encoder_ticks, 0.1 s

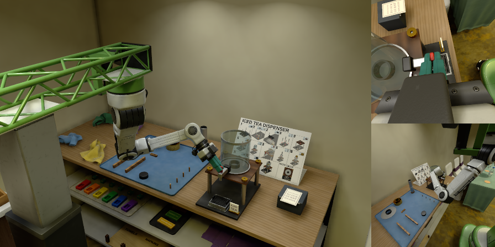R joints -58 40 94 108 -74 -70 49, 677 -233 222, -4 -71 -70, -100 6 0, 7. Torso joints 615. Base. Camera -528 -778 1073, 77 47 -42, 51 -86 -2
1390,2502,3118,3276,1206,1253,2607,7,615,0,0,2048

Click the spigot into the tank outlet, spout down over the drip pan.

1378,2492,3125,3291,1228,1263,2583,0,615,0,0,2048
